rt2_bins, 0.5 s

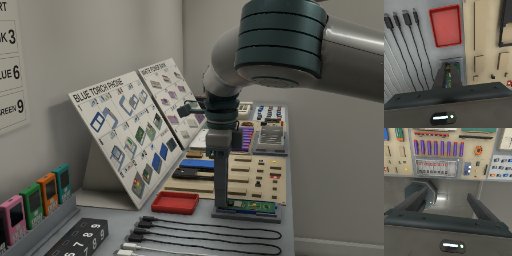R 451 -435 233, 0 0 -100, 0 -100 0, 128. L 557 191 30, 0 0 -100, 10 -99 0, 13. Base. Camera 358 997 412, 30 -92 -26, -95 -31 -1

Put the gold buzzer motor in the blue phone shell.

0 128 128 128 128 128 128 0 127 136 128 128 128 128 229 128 128 128
